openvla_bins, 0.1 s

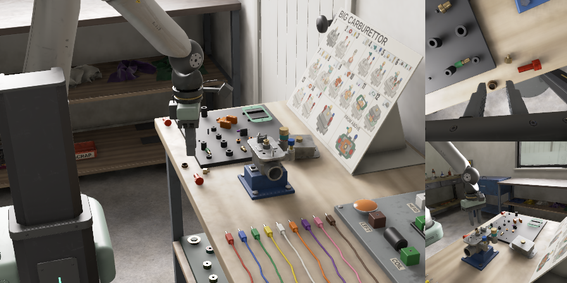R -50 12 1660, 4 90 44, -3 44 -90, 30. Camera 1649, -3 -90 -44

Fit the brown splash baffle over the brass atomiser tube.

124 131 132 128 126 127 69
